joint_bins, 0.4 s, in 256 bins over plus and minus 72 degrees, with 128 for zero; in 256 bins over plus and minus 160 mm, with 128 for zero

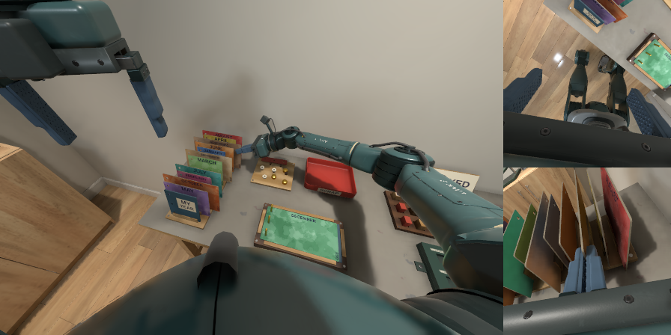R joints 66 29 -84 63 -37 36 -67, 613 -34 93, 28 87 -41, 88 -40 -24, 2. L joints 139 42 -100 113 -47 97 -109, 321 145 400, 0 0 -100, 0 -100 0, 110. Torso joints 399. Base. Head -8 47. Camera 109 -11 527, 68 -10 -73, -14 -99 0

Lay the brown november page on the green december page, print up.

130 130 127 130 129 128 129 0 128 128 128 128 128 128 128 255 128 128 128 128 128 128
